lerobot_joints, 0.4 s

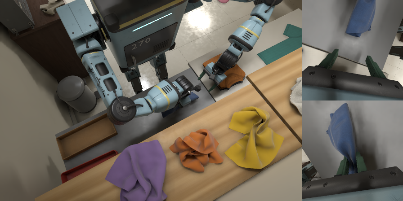R joints 88 6 -109 99 71 -73 9, 329 31 78, 0 0 -100, 100 -1 0, 20. L joints 92 62 -122 123 73 -40 -18, 303 220 76, -1 -38 -93, -99 -15 7, 80. Torso joints 498. Base. Camera 610 -234 1045, -35 13 -93, 47 88 -6
{"right_j1.pos": 87.5, "right_j2.pos": 6.3, "right_j3.pos": -108.8, "right_j4.pos": 99.3, "right_j5.pos": 71.1, "right_j6.pos": -73.2, "right_j7.pos": 8.7, "right_grip.pos": 18, "left_j1.pos": 92.3, "left_j2.pos": 62.1, "left_j3.pos": -121.6, "left_j4.pos": 123.3, "left_j5.pos": 73.3, "left_j6.pos": -40.1, "left_j7.pos": -18.5, "left_grip.pos": 72, "t1.pos": 497.8, "forward.pos": 0.0, "left.pos": 0.0, "turn_left.pos": 0.0}

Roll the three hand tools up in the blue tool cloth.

{"right_j1.pos": 88.0, "right_j2.pos": 6.5, "right_j3.pos": -108.4, "right_j4.pos": 99.9, "right_j5.pos": 71.6, "right_j6.pos": -73.7, "right_j7.pos": 8.8, "right_grip.pos": 14, "left_j1.pos": 92.3, "left_j2.pos": 62.1, "left_j3.pos": -121.6, "left_j4.pos": 123.3, "left_j5.pos": 73.3, "left_j6.pos": -40.0, "left_j7.pos": -18.5, "left_grip.pos": 72, "t1.pos": 497.8, "forward.pos": 0.1, "left.pos": 0.0, "turn_left.pos": 0.0}
